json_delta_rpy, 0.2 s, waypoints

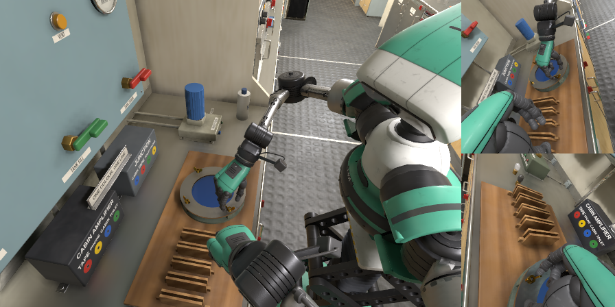R 409 -9 62, 0 0 -100, 65 76 -1, 23, tips 15 21 124, 15 76 126, 6 43 74, -10 40 66, -21 39 59. L 364 254 220, 0 0 -100, -46 89 0, 25, tips 15 -27 124, 23 -67 126, 6 -68 125, -10 -40 66, -22 -39 59. Base. Camera 366 493 722, 8 -73 -68, -99 -14 4

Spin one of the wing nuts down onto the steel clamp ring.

{"right": {"position": {"x": 0.8, "y": -7.4, "z": -0.3}, "rotation": {"roll": 0.0, "pitch": 0.0, "yaw": -0.2}, "grip": 0.23, "thumb": {"thumb_x": 0.1, "thumb_y": -0.7, "thumb_z": 0.0}, "index": {"index_x": -1.0, "index_y": -2.1, "index_z": 0.0}, "middle": {"middle_x": -0.3, "middle_y": 0.3, "middle_z": -0.1}, "ring": {"ring_x": -0.1, "ring_y": 0.1, "ring_z": -0.1}, "little": {"little_x": 0.3, "little_y": 0.0, "little_z": 0.0}}, "left": {"position": {"x": 0.2, "y": -0.2, "z": 0.0}, "thumb": {"thumb_x": 0.1, "thumb_y": 0.1, "thumb_z": 0.0}, "index": {"index_x": 0.4, "index_y": -0.2, "index_z": -0.3}, "middle": {"middle_x": 0.0, "middle_y": -0.1, "middle_z": -0.1}, "ring": {"ring_x": -0.1, "ring_y": -0.8, "ring_z": -0.6}, "little": {"little_x": 0.2, "little_y": 0.0, "little_z": 0.1}}, "base": {"forward": -0.3, "left": 0.0, "turn_left": 0.0}}
